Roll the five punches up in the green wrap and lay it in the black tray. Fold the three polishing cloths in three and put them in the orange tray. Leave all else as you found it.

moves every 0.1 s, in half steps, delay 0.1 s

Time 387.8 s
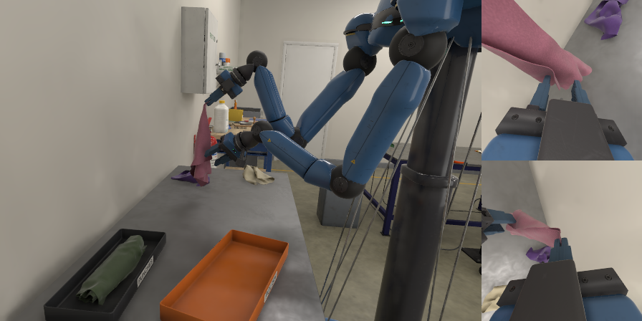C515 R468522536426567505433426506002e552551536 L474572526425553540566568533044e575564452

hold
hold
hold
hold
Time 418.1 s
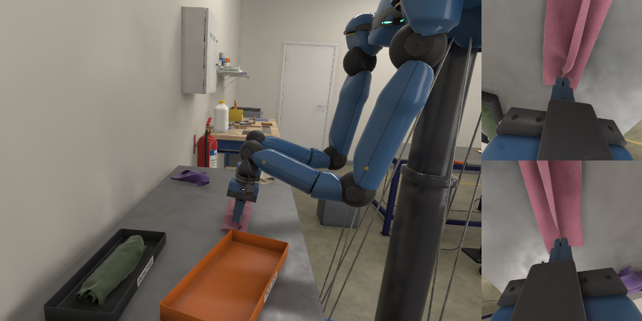C515 R506612533486599501401486508002e593568540 L501612481485599502599515492002e579566443

R514520500498500490500 L514518500498500490500
R508512500500500494500 L508512500500500494500
R504506501 L504506499500500497500
R503502500501500499500
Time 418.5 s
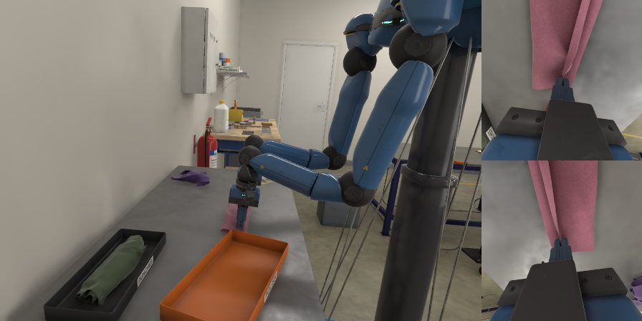C515 R510617533493600500401493508002e593568540 L504617481493600501599507492002e578566443

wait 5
R500498500
hold
hold
hold
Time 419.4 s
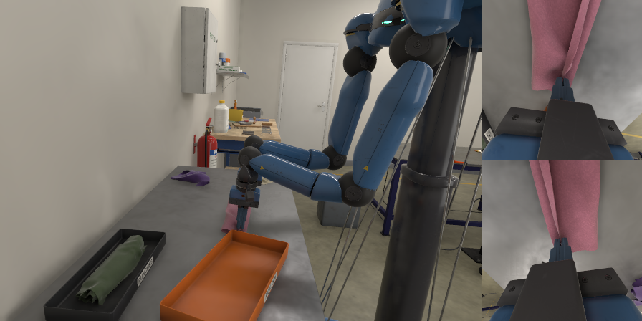C515 R510617533494600501400494508002e592568540 L504617480493600501599507492002e578566443

L494492503
L486484503
L479476505
L476470505
L479472505
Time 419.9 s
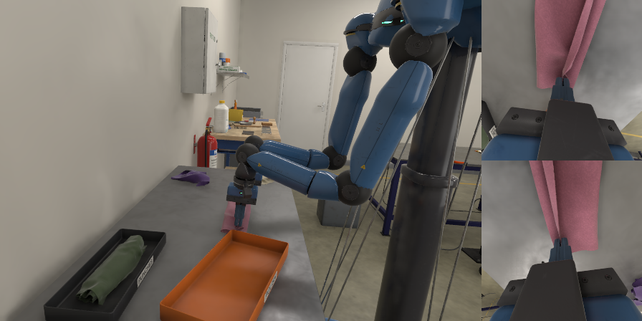C515 R510617533494600501400494508002e592568540 L501614481493600501599507492002e576565444

L485480505
L494496500
L503512497
L508524497
